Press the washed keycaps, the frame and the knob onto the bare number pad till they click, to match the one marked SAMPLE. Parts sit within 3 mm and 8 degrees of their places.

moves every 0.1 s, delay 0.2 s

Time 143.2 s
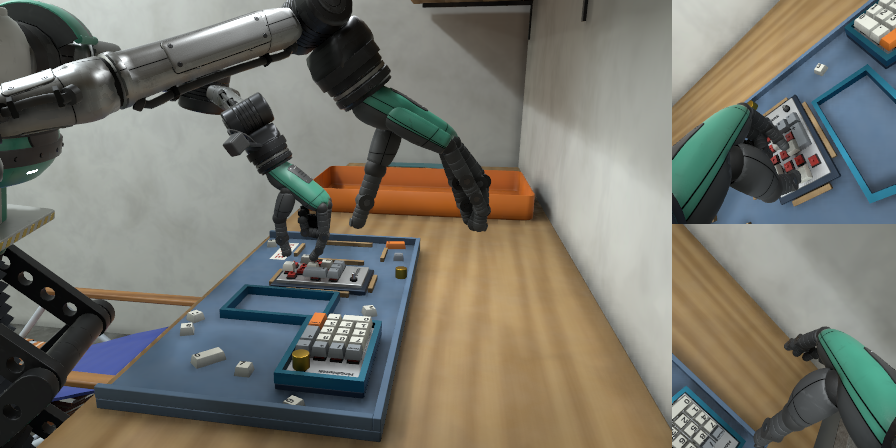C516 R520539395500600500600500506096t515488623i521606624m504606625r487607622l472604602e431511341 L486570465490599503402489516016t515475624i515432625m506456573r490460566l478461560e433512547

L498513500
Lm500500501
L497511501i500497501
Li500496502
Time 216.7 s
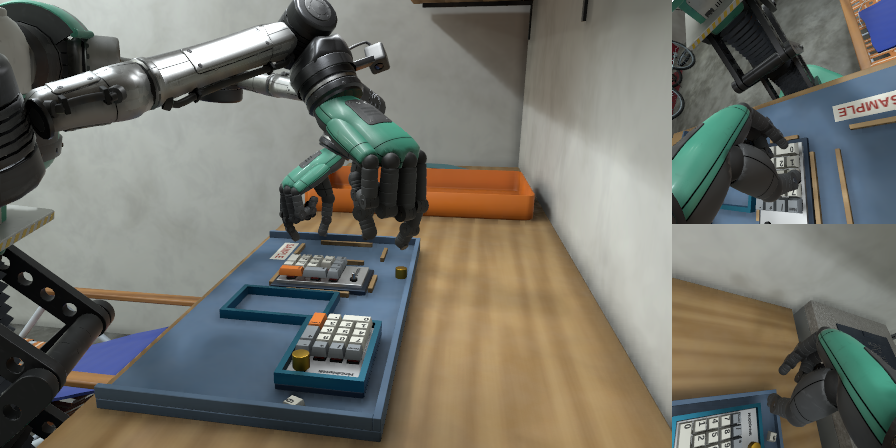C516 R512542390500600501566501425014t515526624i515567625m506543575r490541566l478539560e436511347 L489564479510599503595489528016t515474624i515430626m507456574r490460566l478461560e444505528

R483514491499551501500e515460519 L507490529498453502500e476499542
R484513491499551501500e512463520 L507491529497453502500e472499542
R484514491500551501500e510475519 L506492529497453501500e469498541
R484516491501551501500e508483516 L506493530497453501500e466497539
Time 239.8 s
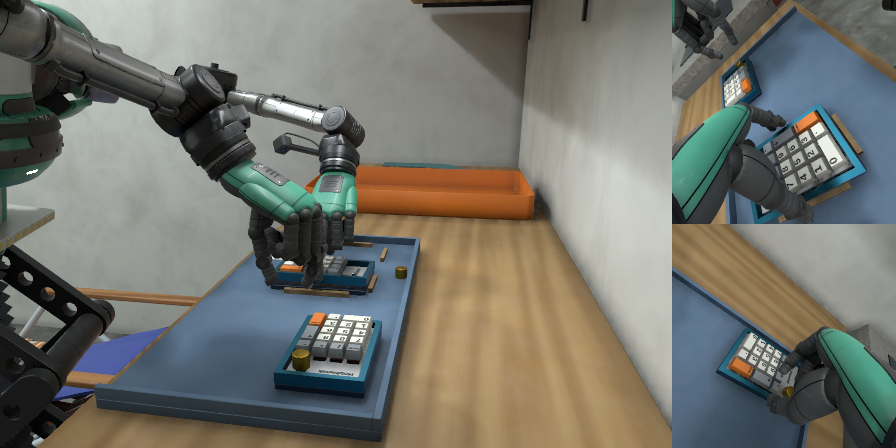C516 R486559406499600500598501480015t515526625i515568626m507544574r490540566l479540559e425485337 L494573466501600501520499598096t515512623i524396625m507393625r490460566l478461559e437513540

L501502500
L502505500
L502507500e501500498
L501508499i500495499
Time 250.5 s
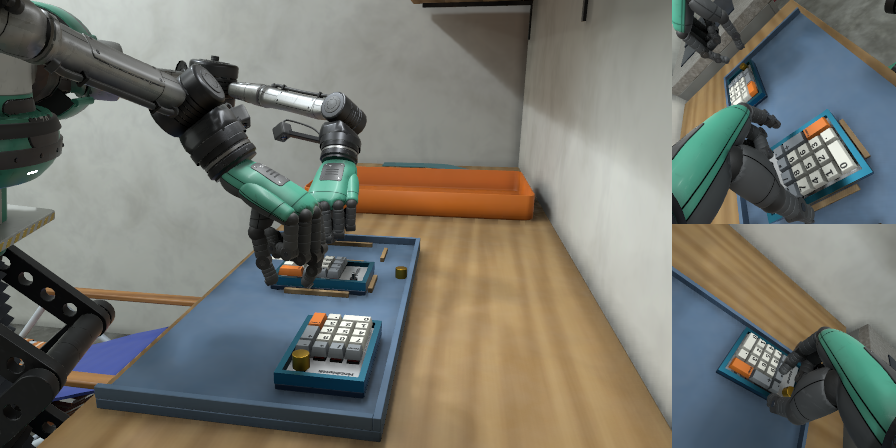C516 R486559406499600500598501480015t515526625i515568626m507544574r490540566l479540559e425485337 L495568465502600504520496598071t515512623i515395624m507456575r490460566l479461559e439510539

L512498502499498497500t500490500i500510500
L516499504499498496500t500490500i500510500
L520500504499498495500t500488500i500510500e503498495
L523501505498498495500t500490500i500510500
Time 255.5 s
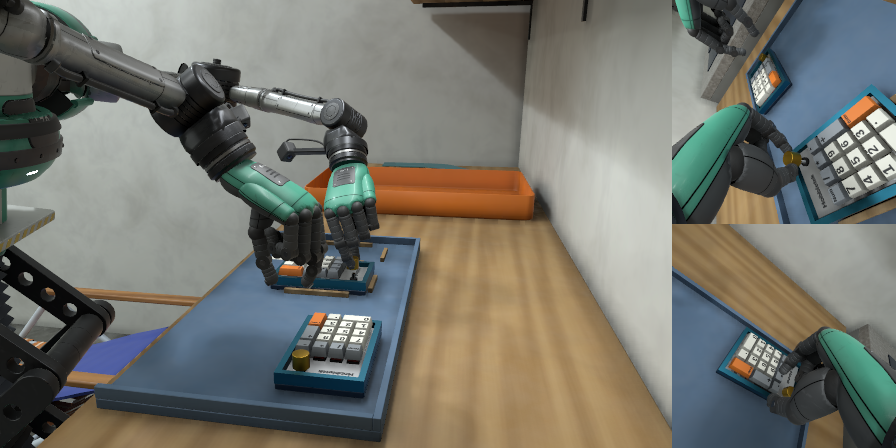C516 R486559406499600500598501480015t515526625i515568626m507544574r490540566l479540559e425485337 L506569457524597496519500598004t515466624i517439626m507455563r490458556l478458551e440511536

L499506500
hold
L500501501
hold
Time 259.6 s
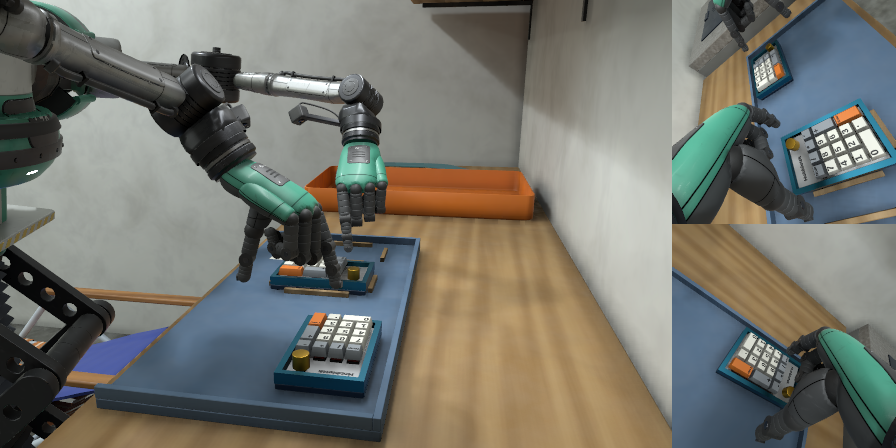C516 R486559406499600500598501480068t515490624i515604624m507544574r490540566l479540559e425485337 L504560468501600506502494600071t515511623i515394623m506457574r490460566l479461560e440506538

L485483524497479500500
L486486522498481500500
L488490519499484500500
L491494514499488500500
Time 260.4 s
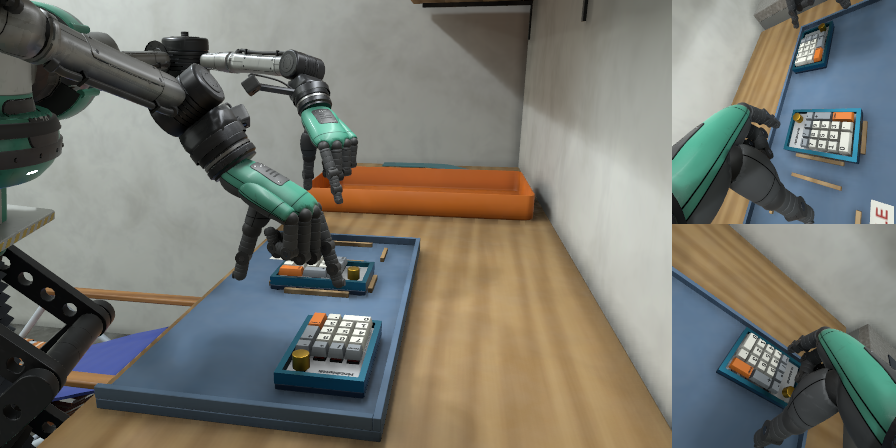C516 R486559406499600500598501480072t515488623i515605624m507544574r490540566l479540559e425485337 L494549485501600501453500588072t515512623i515394623m506457574r490460566l479461560e421498562

L500500500
hold
hold
hold
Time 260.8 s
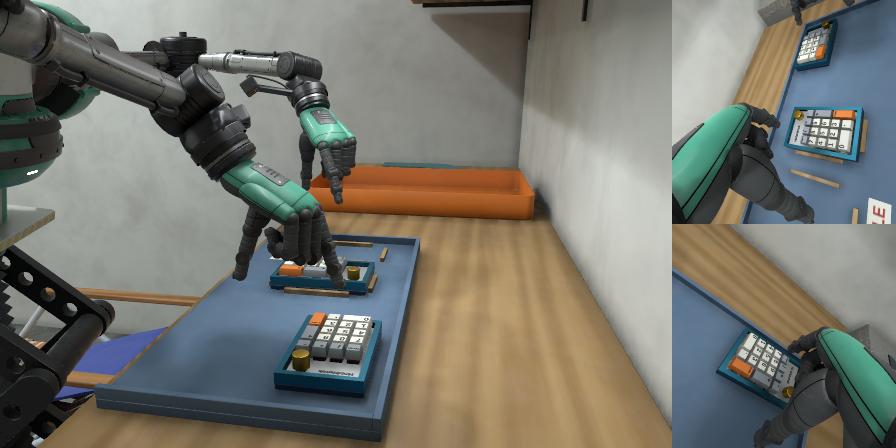C516 R486559406499600500598501480072t515488623i515605624m507544574r490540566l479540559e425485337 L493550485501600501451500587072t515512623i515394623m506457574r490460566l479461560e420498562

hold
hold
hold
hold
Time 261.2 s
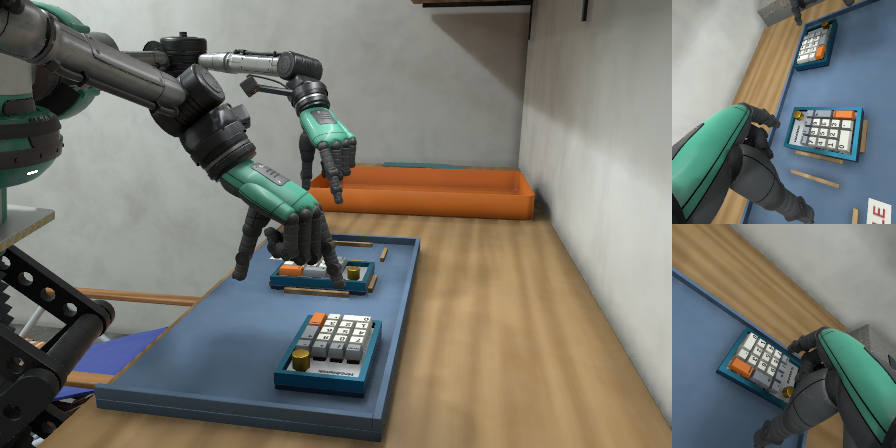C516 R486559406499600500598501480072t515488623i515605624m507544574r490540566l479540559e425485337 L493550485501600501451500587072t515512623i515394623m506457574r490460566l479461560e420498562

hold
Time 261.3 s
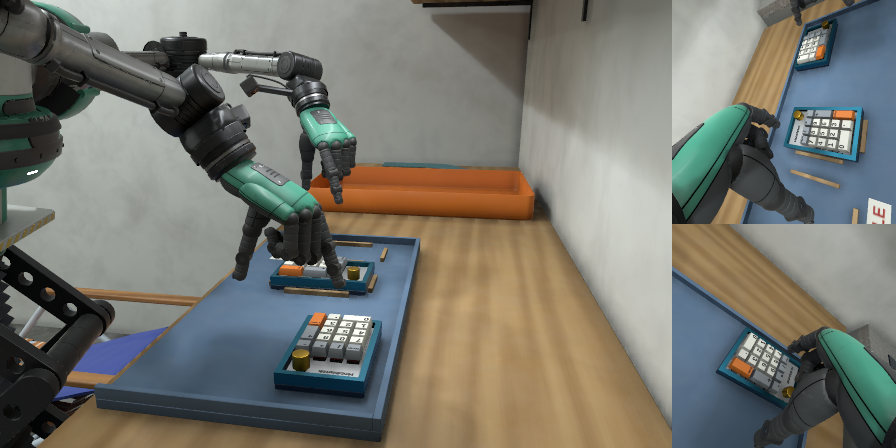C516 R486559406499600500598501480072t515488623i515605624m507544574r490540566l479540559e425485337 L493550485501600501451500587072t515512623i515394623m506457574r490460566l479461560e420498562

hold
hold
hold
hold
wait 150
done
